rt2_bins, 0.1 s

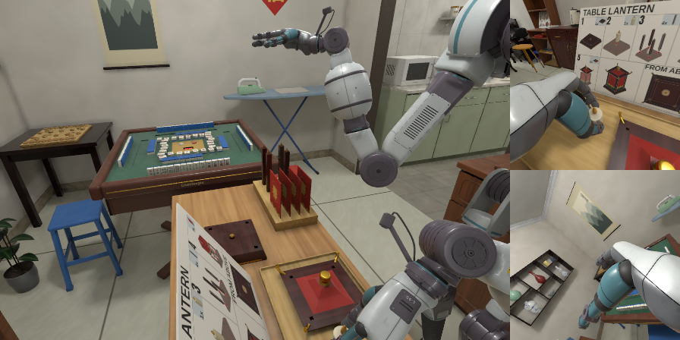R 593 -559 563, 99 0 -10, 1 -100 10, 119, tips 21 -14 152, 30 130 154, 6 130 155. L 659 180 73, 30 -35 -89, -76 -65 -1, 31, tips 22 -31 153, 30 -83 155, 6 -82 154. Camera 888 447 576, -22 -87 -44, -97 26 -3

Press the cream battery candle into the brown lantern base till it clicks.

0 128 128 128 128 128 128 0 128 128 128 128 128 128 128 128 128 128 128 128 128 128 128 197 128 123 127 128 132 127 128 128 128
